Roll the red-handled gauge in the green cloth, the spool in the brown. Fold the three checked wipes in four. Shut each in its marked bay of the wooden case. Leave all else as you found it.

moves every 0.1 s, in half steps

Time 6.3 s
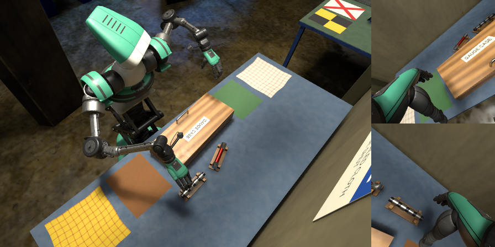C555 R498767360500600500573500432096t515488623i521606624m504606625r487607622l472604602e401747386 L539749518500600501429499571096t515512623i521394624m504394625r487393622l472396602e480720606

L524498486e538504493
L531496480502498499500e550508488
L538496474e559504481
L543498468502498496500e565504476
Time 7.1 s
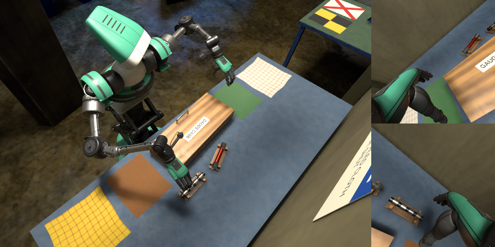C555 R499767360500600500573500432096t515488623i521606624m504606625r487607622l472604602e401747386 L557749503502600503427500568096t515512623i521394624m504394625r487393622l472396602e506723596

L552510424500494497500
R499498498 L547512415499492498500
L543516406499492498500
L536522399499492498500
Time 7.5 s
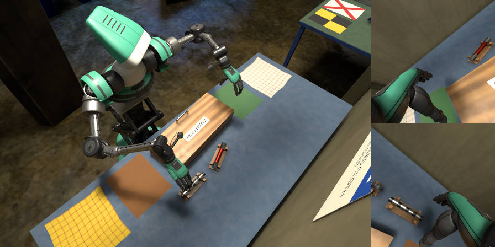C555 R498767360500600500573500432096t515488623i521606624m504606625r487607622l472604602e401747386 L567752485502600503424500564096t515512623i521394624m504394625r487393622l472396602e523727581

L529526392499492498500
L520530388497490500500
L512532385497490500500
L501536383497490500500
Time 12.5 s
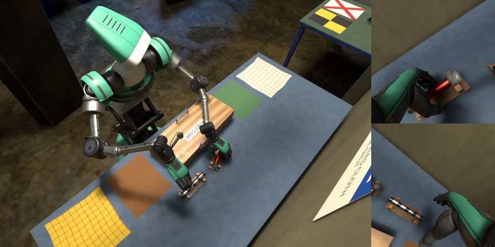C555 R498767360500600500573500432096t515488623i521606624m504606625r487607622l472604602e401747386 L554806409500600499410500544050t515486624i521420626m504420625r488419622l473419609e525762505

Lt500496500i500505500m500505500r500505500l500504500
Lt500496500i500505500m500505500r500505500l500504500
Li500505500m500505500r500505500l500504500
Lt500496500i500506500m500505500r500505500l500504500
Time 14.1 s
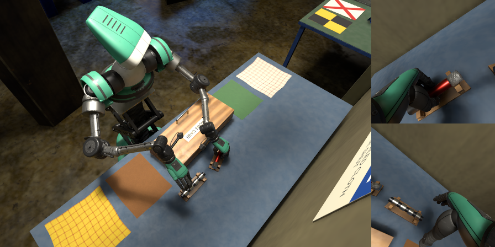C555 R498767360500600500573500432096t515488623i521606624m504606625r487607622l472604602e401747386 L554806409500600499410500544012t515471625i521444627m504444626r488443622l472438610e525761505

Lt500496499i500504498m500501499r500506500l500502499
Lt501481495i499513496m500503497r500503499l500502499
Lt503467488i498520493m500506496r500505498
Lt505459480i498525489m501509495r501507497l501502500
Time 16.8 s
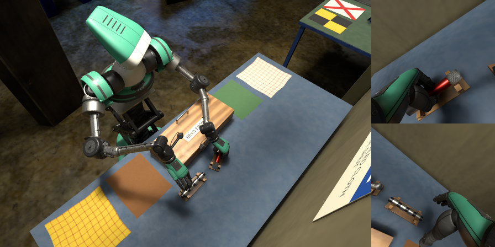C555 R499767360500600500573500432096t515491624i521603625m504603625r488603622l472602603e401747386 L554806409500600499410500544005t515467624i521446626m504449624r487448621l473438609e525762505

R508504504t500511501i500488501m500488500r500488500l500492504 L500474503e507484499
R512506506t500513500i500488500m500488500r500488500 L498462501
R516508507t500512500i500489500m500488500r500488500l501494503 L498446501
R519510508t500505500i500500499m500497500r500494500l501494503 L498438501
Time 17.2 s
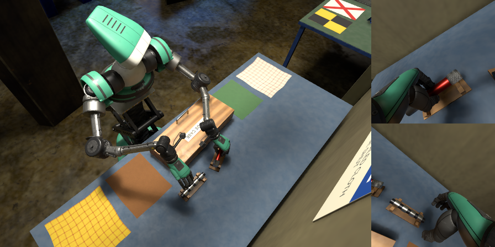C555 R502769361500600500573500432066t515506624i521587625m504588625r488588622l472594607e403747386 L554798409500600499410500544005t515467624i521445626m505449624r487448621l473439608e526758505

R521512506t500512500i500494500m500496500r500494500l500490502 L498430501
R525514508t500502500i500498500m500498500r500498500l500496501 L500428503
R525516508t500504500i500494500m500495500r500496500l500496500 L501424507
R526516510t500503500m500499500l500498500 L504426517
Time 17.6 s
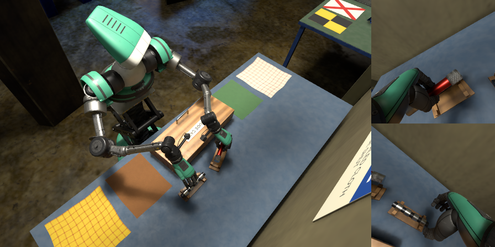C555 R507772362500600500573500432058t515511624i521584625m504585625r488584622l472587609e408748388 L554784410500600499410501544005t515467624i521445626m505449624r487448621l473439608e528754505

R525516508t501518498i500491500m500496500 L507434531500502500500
R523518510t500499500i500499500m500498500l500499500 L511444542501504502500e523480535
R519520508t500496500 L517458556501508502500e526486551
R518524506 L520472563500510500500e523494564
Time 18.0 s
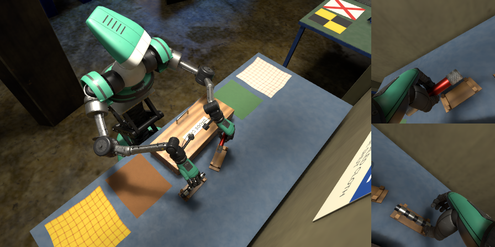C555 R511776364500600500573500432053t515514624i521582625m504583625r488583622l472585609e412749389 L557774419500600500412500547005t515467624i521445626m505449624r487448621l473439608e532750511

R517524505 L521486568500510500500
R514526504 L523492569500508500500
R509528505t500499500 L521496570501508502500
R507530502 L523494569501508502500i498526487m500503498r502507497l500501500
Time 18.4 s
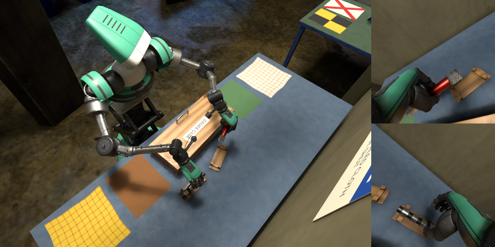C555 R514782364500600500573500432055t515512624i521582625m504583625r488583622l472585609e414751391 L561773433500600500415500553005t515467624i521445626m505449624r487448621l473439608e536751526

R504530502 L520494569500508500500
R501530502 L521494570500508500500
R500530503500500500500 L521494570500510500500
R498532501 L523494569501510502500
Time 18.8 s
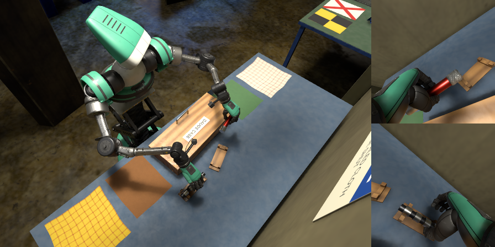C555 R515789365500600500573500431056t515512624i521582625m504583625r488583622l472585609e414754392 L566772448500600499419501558005t515467624i522446626m505449624r488448622l473438609e536750541

R500530500e497506500 L521494568500508500500e495478573
R500530500 L523494569500508500500
R499530498 L521494570500508500500
R500532500 L521492570500508500500
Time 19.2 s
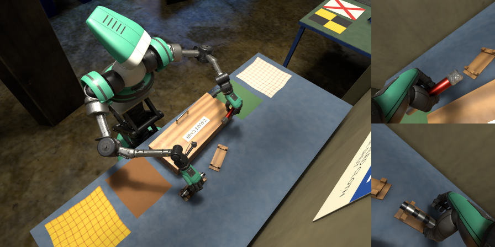C555 R515795364500600500573500432056t515512624i521582625m504583625r488583622l472585609e413756392 L570772462500600499422501563005t515467624i522446626m505449624r488448622l473438609e534746556

R498532501 L523494569500508500500
R498530501 L521494568500508500500
R500528500 L519494565500508500500
R500526500 L518492560500508500500
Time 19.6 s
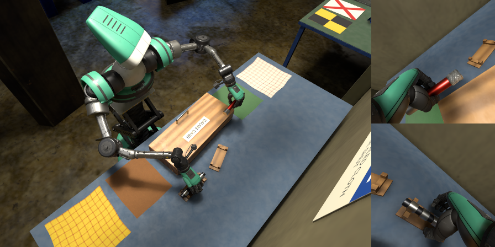C555 R515802364500600500573500432056t515512624i521582625m504583625r488583622l472585609e413758393 L574772475501600499426501567005t515467624i522446626m505449624r488448622l473438609e529739570

R500520500 L515494550501506502500
R497516500 L513494538501504502500
R497510500 L507496525500504500500
R499508498 L505496516
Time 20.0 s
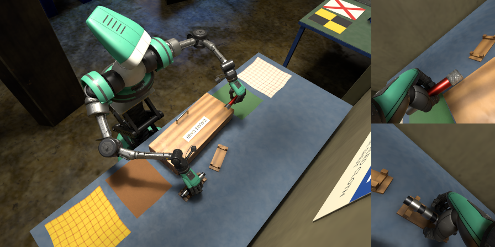C555 R515805364500600500573500431056t515512624i521582625m504583625r488583622l472585609e413760394 L577771482500600500428500570005t515467624i522446626m505449624r488448622l473438609e526733577

hold
hold
R498498501 Li497525488m500502499r500507496l500502500
L498496501
Rt500503500i500497500m500497500r500497500l500497500
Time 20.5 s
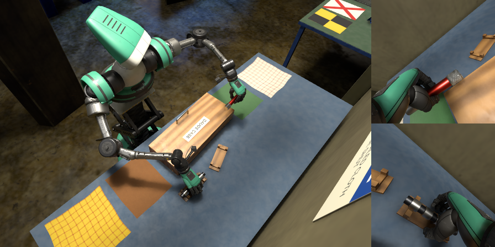C555 R515805364500600500573500432056t515512624i521582625m504583625r488583622l472585609e413760394 L577771483500600500428500570005t515467624i522446626m505449624r488448621l473438609e525733577

Rt500505500i500495500m500495500r500495500l500495500
Ri500495500m500495500r500495500l500495500
Rt500504500i500495500m500495500r500495500l500495500
Rt500504500i500495500m500495500r500495500l500495500
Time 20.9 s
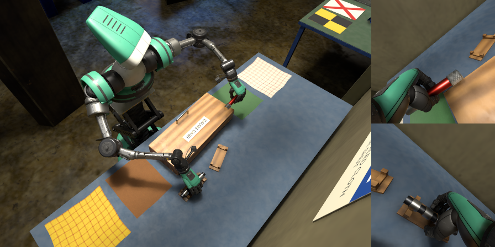C555 R515805364500600500573500431046t515516624i521577625m504577625r488578622l472579609e413760394 L577771483500600500428500570005t515467624i522446626m505449624r487449621l473438609e525733577

Rt500504500i500495500m500495500r500495500l500495500
Rt500504500i500496500m500495500r500495500l500495500
Rt500504500i500496500m500495500r500495500l500495500
Rt500504500i500496500m500495500r500495500l500495500
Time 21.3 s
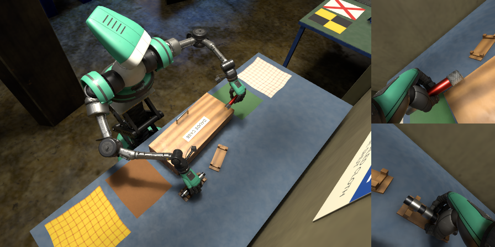C555 R515805364500600500573500431035t515521624i521571625m504571625r488571622l472573609e413760394 L577771483500600500428500570005t515467624i522446626m505449624r487449621l473438609e525733577

Rt500504500i500496500m500495500r500495500l500495500 Li497526487r502507496l501503499
Rt500504500i500496500m500495500r500495500l500495500
Rt500504500i500496500m500495500r500495500l500495500
Rt499505500i500496500m500495500r500499500l500495500 Lt504464483r500506497
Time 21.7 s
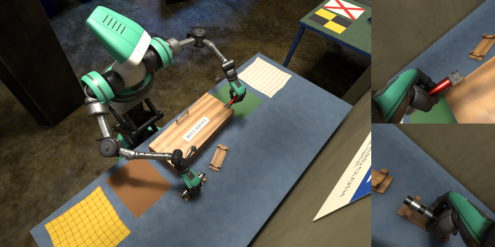C555 R515805364500600500573500432026t516525624i521566625m504566626r488566622l472567609e413760394 L577771483500600500428500570005t515467624i521446626m505449624r488449620l473439609e525733577

Rt499505500i500496500m500500499l500495500
Rt500505500i500495500m500501499l500495500
Rt500501500i500499500m500498499r500499500
Rt501510497i500495498m500494499r500498499
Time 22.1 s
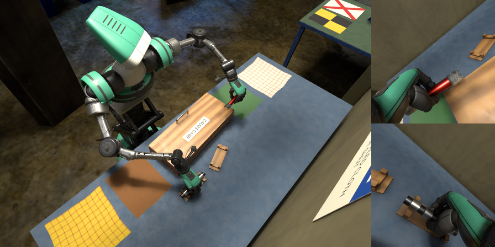C555 R515805364500600500573500432021t515529625i521565626m504566625r488566622l472561609e413760394 L577771483500600500428500570005t515467624i521446626m505449624r487449620l473439608e525733577

Rt502520493i500489496m500491498r500496499
Rt503527490i499485495m500490497r500495499
hold
Ri499485495m500490496
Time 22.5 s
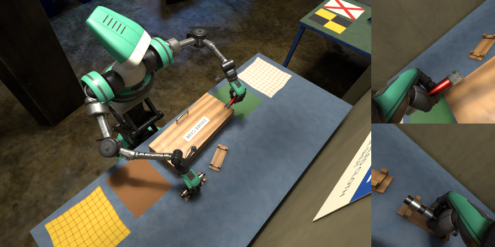C555 R515805364500600500573500432017t515531624i521563625m504563625r487565622l472560609e413760394 L577771483500600500428500570005t515467624i521446626m505449624r487449620l473439608e525733577

Rr501495499
Rt503526490
Rm501491497 Lm500501500r502506497l500502500
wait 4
R498494501
hold
Lr500505497l501503499
